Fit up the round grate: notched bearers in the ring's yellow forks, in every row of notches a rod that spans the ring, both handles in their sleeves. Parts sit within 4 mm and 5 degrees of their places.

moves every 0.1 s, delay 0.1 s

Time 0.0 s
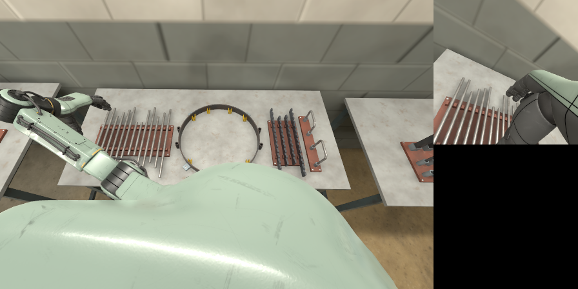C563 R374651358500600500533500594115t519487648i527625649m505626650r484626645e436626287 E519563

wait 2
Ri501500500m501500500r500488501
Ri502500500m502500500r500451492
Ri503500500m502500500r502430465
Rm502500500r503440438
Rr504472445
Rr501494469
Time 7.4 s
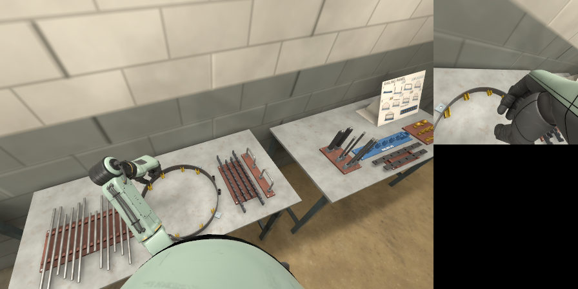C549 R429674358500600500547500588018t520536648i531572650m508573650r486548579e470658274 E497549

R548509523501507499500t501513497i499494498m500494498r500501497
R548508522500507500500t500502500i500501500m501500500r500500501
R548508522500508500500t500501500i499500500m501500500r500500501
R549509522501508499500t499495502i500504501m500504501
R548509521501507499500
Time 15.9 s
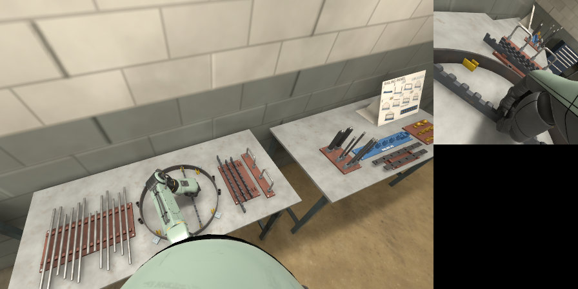C549 R463731367504600499592497539003t519545649i531567650m508567650r486552568e478658278 E497549

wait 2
R501501500t501509497i499496498m500495497
R501500500t501500500i500500501m500499500
Rt500499500i500501500m500501500
R500500500i500501500m500501500
Rt500500499m500501500
R500499500i500502500m500502500
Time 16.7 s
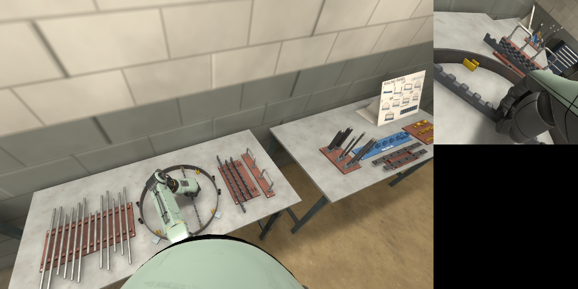C549 R463731367504600499592497539006t519543649i531569650m508568650r486552568e477658279 E497549

R500492500t500496500i500505500m500505500r500500501
R501484500t500494500r500498505
R508475502t500495500i500503500r500499506
R517470507t500498500r500499506
R530475512r500499506
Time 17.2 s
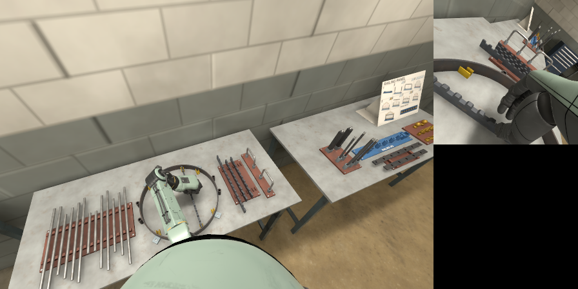C549 R466722368503600500592497539017t519538648i531573650m508573650r486551573e479659278 E497549

R542484516t500501500r500498505
R547491519500500501500r500498504
R547495519
R548497518
R547499518501501500500r500500501
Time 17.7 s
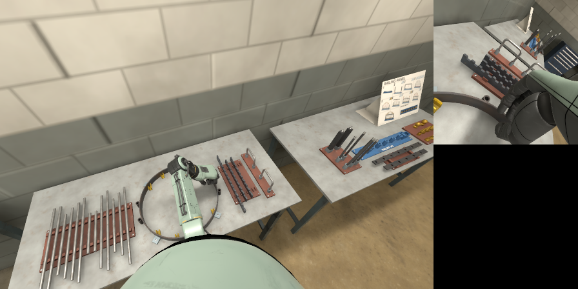C549 R489715378502600499592499539016t519538648i531573650m508574650r487548579e486659280 E497549

R547500519
R547500519500500500500
R548501519
R548503518501500501500
R545504518
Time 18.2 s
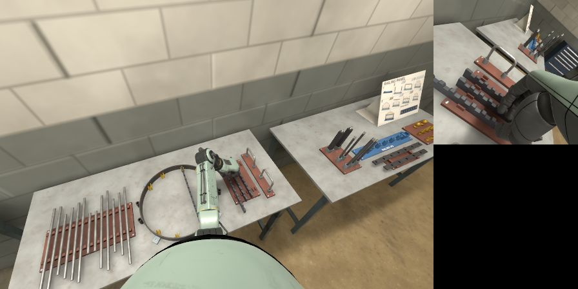C549 R516715388501600499592500538016t519539648i531574650m508574650r486548580e494657286 E497549

R541507516501501500500
R530510513
R518511508
R507507503
R501502501
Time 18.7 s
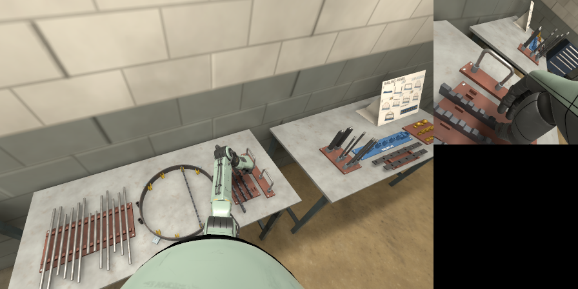C549 R533720394499600499593501537016t519539648i531574650m508574650r486548580e501653294 E497549

hold
hold
R500510500
R500518500t500501500i500499500m500499500
R500518500t500504500i500496500m500495500
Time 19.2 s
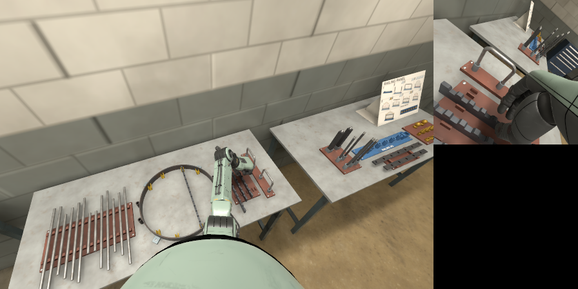C549 R533723395500600499593500537016t519539648i531574650m508574650r486548580e501653295 E497549

R500514500
R500509499t500504500i500495500m500495500
R500504499t500504500i500495500m500495500
Ri500495500m500495500
Rt500499500i500497500m500501500
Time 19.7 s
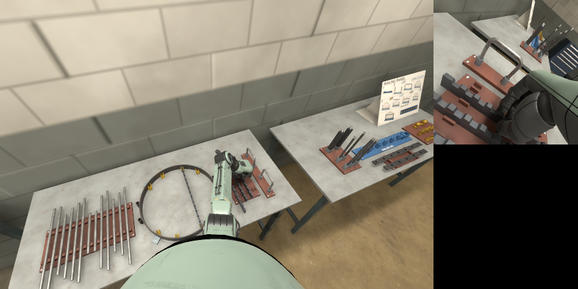C549 R533729395500600500593500537005t520543649i531568650m508567650r486548580e501652296 E497549

Rt501507498i499497499m500497498r500500499
Rt501515494i498495497m500494496r500500496
Rt502521492i498492496m499491495
Rt502520493m499492496r500500496
Ri498491497m499491496r500500497
Rr500500497
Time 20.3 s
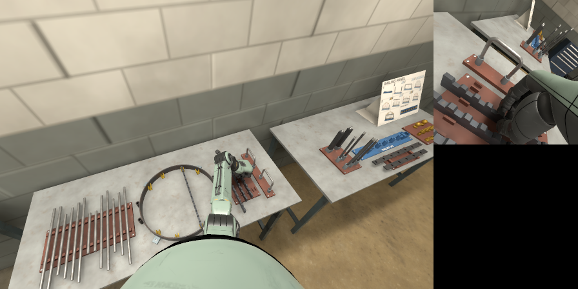C549 R533729395500600500593500537003t519545648i531566649m508566649r487548576e501652296 E497549

R500496500r500501497
R500490500r500501497
R500479501
R497470500r500501497
R483467494
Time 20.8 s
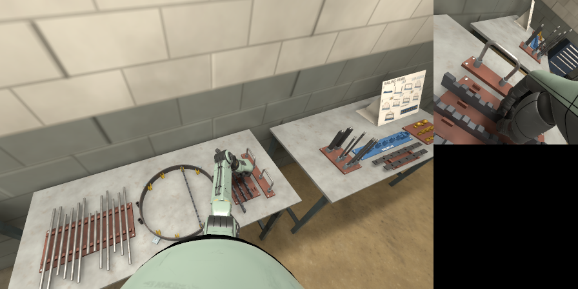C549 R533725394500600500593500537003t520545648i530567650m508567649r486549571e501653294 E497549

R468472488
R458482483t502518494r500501498
R453490482
R451496481
R452498481
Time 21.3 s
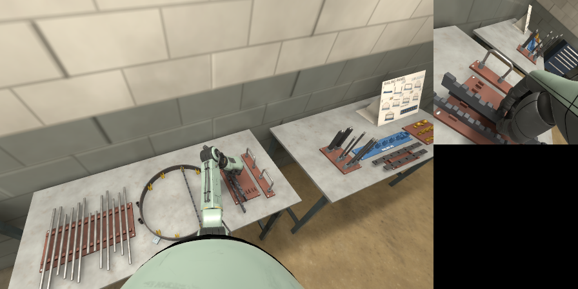C549 R516713388500600500593500537003t520545648i530567650m508567650r486551568e495657286 E497549

R452500482
R452503482
R454507482
R459511484
R472515489
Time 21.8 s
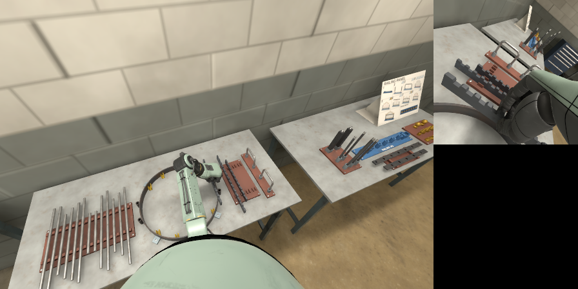C549 R489714378500600500593499537003t520545648i530567650m508567650r486551567e487659279 E497549

R485515494
R495509497
hold
hold
hold
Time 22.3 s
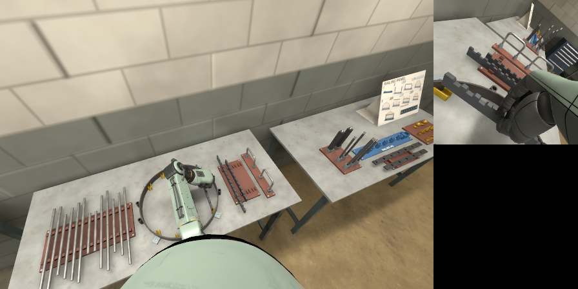C549 R481721374500600500593500537003t520545648i530567650m508567650r486551567e485659278 E497549

R498498500501499498500
R497499500501498496500
R498502499501498497500
R500504500
R501507499
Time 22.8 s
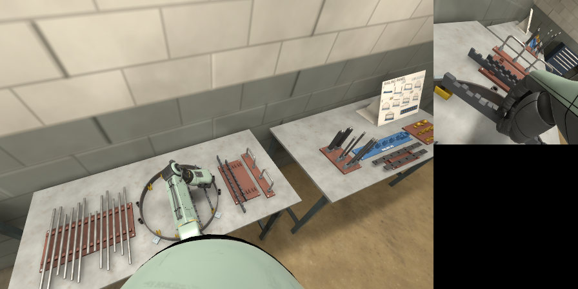C549 R481721374504600501592496539003t520545648i530567650m508567650r486551567e484660278 E497549

R500508500
R500508500
R500506500
R502504500
R504501501
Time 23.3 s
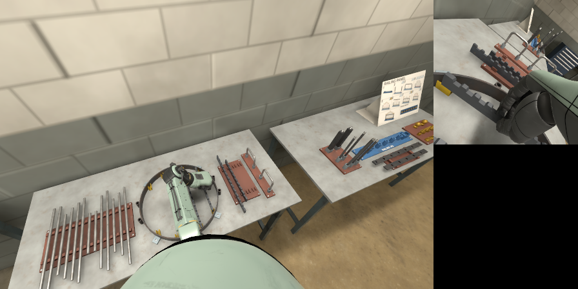C549 R481726374504600501592496539003t520545648i530567650m508567650r486551567e484659278 E497549

R505502501
R504502501
R501502501
R499503500
R499505499
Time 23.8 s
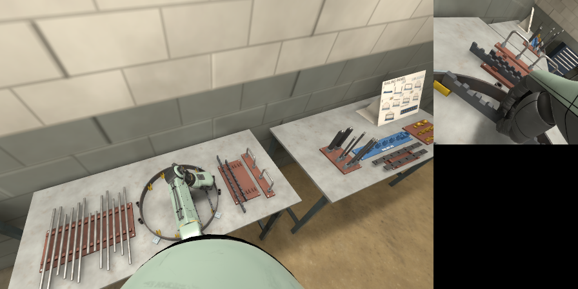C549 R482728375504600501592496539003t520545648i530567650m508566650r486551567e485659278 E497549

R499505499
R499503500
R499502500t501518493r500501500
hold
hold
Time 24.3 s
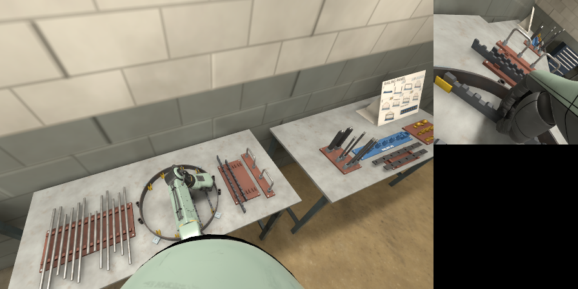C549 R482731375504600501592496539003t519545648i530567650m508566649r486551567e484659279 E497549

Rt500513495i499493497m499494497
Rt500505499i500498499m500498499
R500499499t500499500i500501500m500501500
hold
Ri500501500m500501500
R500499500t500499500
R500493500t500497500i500503500m500503500
R501485500t500495500i500505500m500505500r500498503
